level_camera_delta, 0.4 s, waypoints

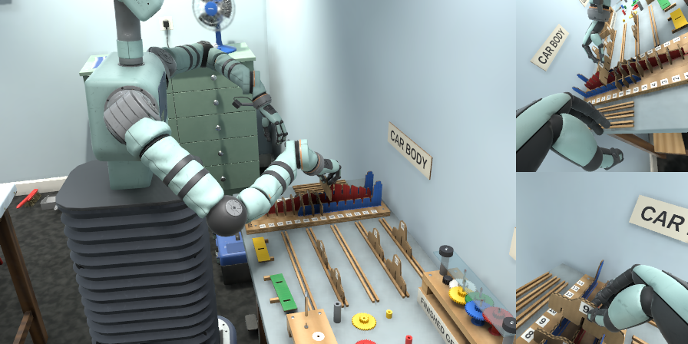R 166 656 1284, -1 87 50, 97 -11 20, 0, tips 13 33 104, 17 45 105, 3 44 106. L 20 614 1509, 0 100 0, -76 0 65, 30, tips 12 -18 105, 18 -60 106, 4 -61 105. Base. Camera 751, -2 43 90, 100 5 0

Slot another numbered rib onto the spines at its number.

R501526499496499499501t500510496i500493497m501496498 L500500500500500500501t500500500i500500500m500500500 B500500500
